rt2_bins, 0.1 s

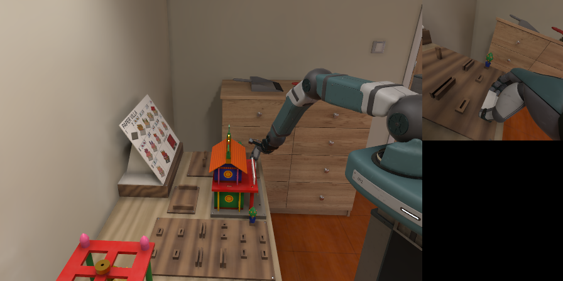R 76 -709 39, 34 -18 -92, -48 -88 0, 44, tips 16 15 125, 21 74 125, 3 75 126. Base. Camera 687 433 745, -31 -86 -42, -94 34 -1

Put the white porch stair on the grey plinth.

0 129 142 135 128 128 128 179 128 128 128 128 128 128 128 128 128 128 128 128
